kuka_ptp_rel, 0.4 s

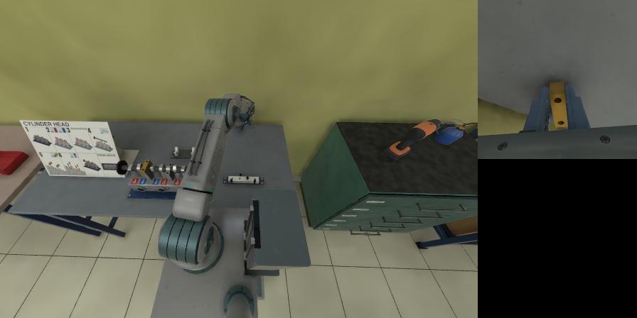R joints 99 69 -10 58 29 46 -67, -67 -700 25, 15 -22 -96, 81 59 0, 17. Torso joints 604. Base. Head -89 54. Camera -75 77 766, 1 -58 -81, -100 -2 0

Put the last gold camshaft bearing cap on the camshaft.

PTP_REL {A1 -1.78, A2 -7.14, A3 -0.66, A4 8.48, A5 0.22, A6 -1.62, A7 2.05}
GRIP(0.1)
